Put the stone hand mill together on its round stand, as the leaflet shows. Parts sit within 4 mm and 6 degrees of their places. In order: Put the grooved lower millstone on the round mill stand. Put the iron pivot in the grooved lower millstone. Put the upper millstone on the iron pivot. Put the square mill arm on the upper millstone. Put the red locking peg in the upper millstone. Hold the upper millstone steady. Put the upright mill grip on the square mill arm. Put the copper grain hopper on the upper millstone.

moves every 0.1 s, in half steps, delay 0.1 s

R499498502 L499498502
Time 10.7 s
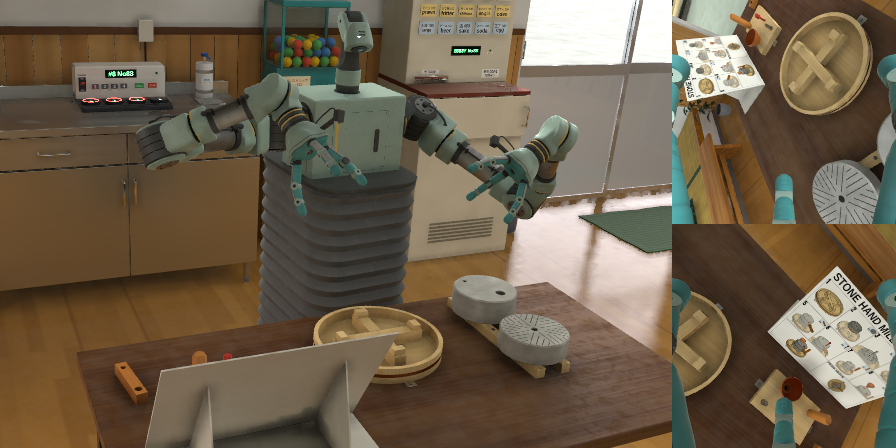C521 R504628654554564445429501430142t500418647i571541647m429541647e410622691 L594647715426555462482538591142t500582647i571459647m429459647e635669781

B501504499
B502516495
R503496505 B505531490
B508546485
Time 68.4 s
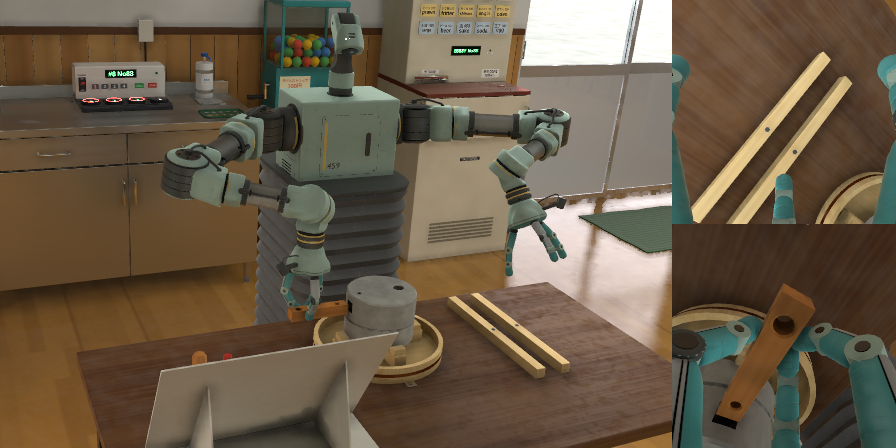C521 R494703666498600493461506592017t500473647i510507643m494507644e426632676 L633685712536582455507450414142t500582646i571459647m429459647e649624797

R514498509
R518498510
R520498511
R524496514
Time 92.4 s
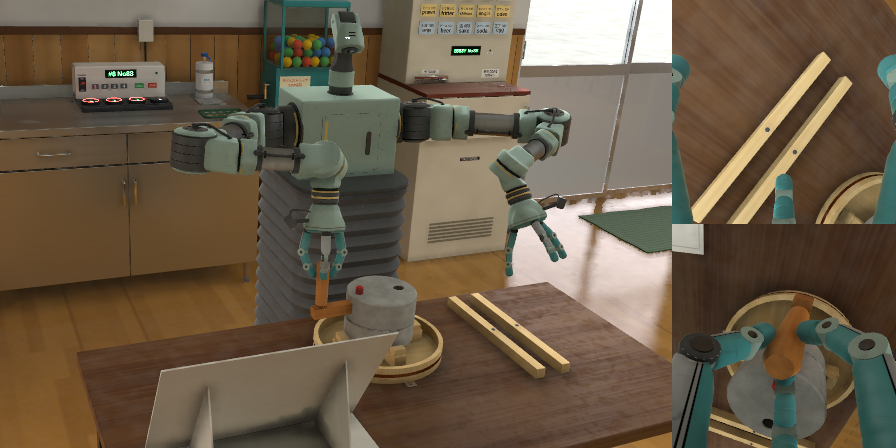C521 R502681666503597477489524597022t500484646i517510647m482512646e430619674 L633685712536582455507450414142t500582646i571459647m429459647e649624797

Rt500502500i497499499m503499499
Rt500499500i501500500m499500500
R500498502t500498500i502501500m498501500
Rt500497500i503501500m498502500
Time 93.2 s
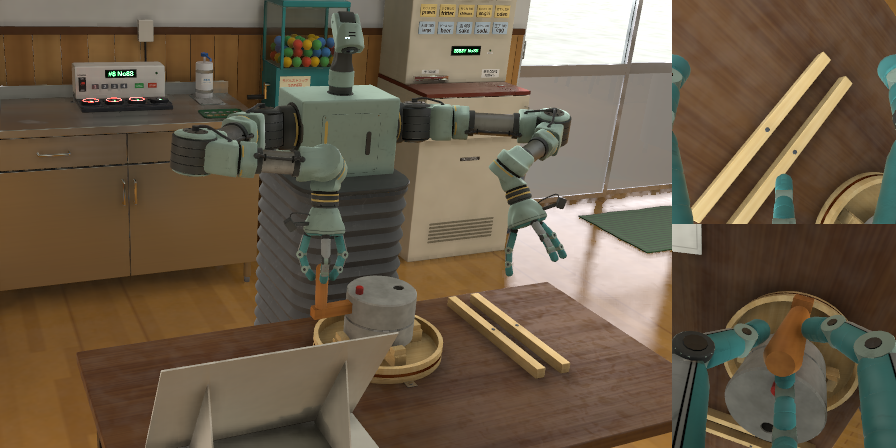C521 R502682666503597476489524597039t500474647i524514647m475515647e430620674 L633685712536582455507450414142t500582646i571459647m429459647e649624797

hold
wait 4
R496498501
hold
hold
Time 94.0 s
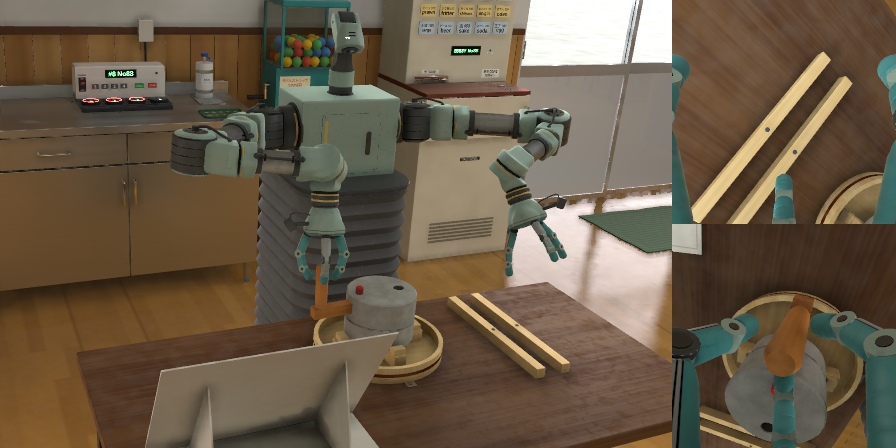C521 R502682666503597476489524597046t500469647i527516647m473515647e430620674 L633685712536582455507450414142t500582646i571459647m429459647e649624797

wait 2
R500490502
R500482502
R500464502
R496450499
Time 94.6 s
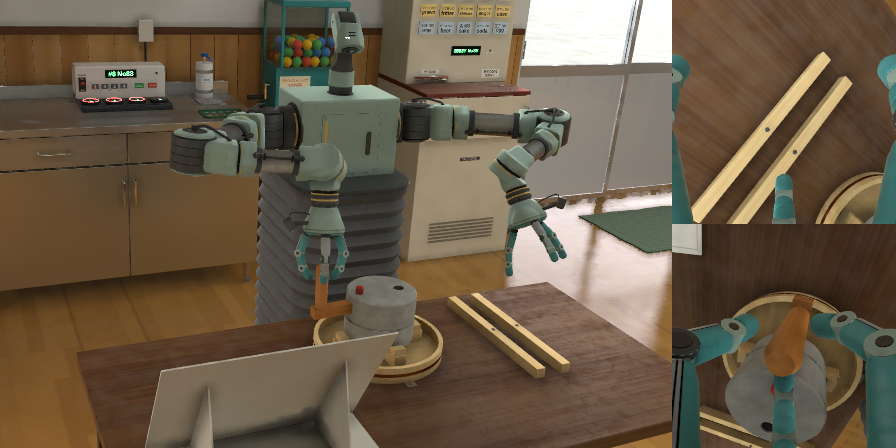C521 R502681666503597476489524597046t500469647i527516647m473515647e430619674 L633685712536582455507450414142t500582646i571459647m429459647e649624797

R490440491495500497500
R479440477487498495500t500496500i503501499m497502500
R463452455475498492500t500488500i510506499m490506500
R448468433465496490500t500480500i517510500m483510500
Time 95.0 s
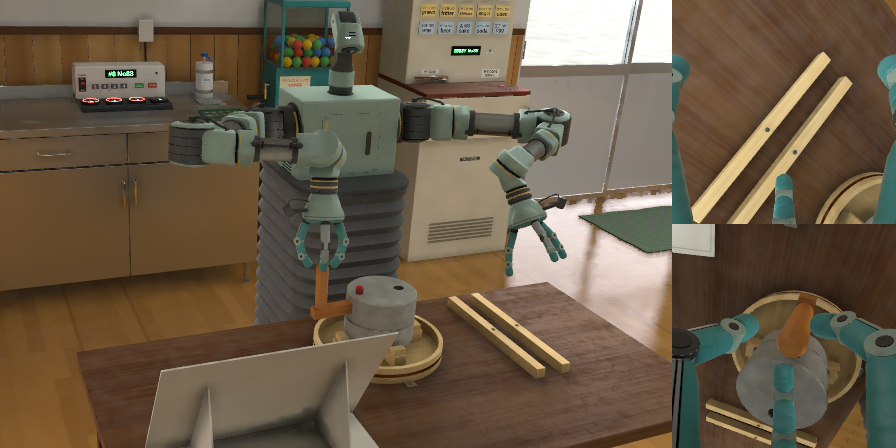C521 R501673664504597474490526596047t500468647i527516647m472516647e428615676 L633686712536582455507450414142t500582646i571459647m429459647e649624797

R432484413463496492500i515509500m485509500
R424494401463496494500
R421502396472496498500
R425514397479496501500
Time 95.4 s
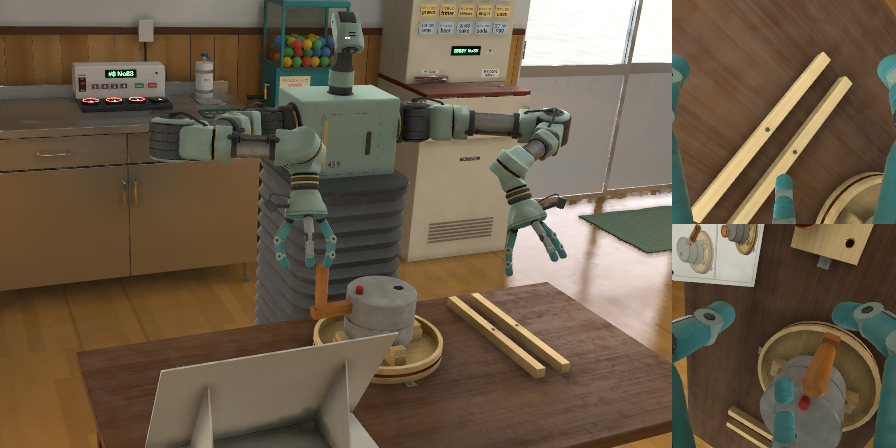C521 R490669649510589455489546588086t500449647i544526647m456526647e413617683 L633685712536582455507450414142t500582646i571459647m429459647e649624797

R433536407489498504500t500499500i501500500e460526522
R442558419497498505500
R453586436505496507500
R461606446515496507500
